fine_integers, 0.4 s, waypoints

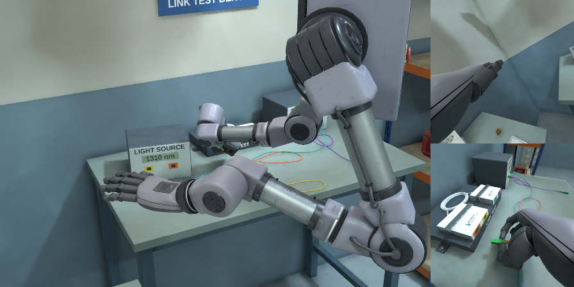R 477 -467 43, 43 -25 -87, -72 -67 -16, 0, tips 15 37 108, 22 56 109, 5 45 62, -12 43 56, -28 40 51. L 385 249 226, 51 -15 -85, -85 5 -52, 29, tips 56 -104 74, 30 -143 97, 5 -153 102, -20 -145 97, -44 -122 85. Base. Camera -85 1065 789, 33 -86 -40, -94 -34 -3
47696,-46697,4263,27124,-12419,7912,0,1480,3704,10825,2166,5562,10883,500,4533,6241,-1176,4267,5581,-2775,4016,5076,38455,24856,22589,-18663,20423,-6827,2905,5594,-10407,7392,3027,-14292,9692,500,-15332,10207,-2011,-14469,9735,-4428,-12202,8483,0,0,0

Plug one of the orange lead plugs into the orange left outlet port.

47559,-46321,4463,29483,-14586,9223,0,1659,4583,10372,2070,4830,10445,500,4535,6232,-1146,4143,5726,-2749,4003,5103,38521,24775,22519,-18633,20440,-6807,2860,5519,-10462,7396,3025,-14276,9739,500,-15344,10238,-1969,-14392,9802,-4426,-12203,8480,-5,2,2
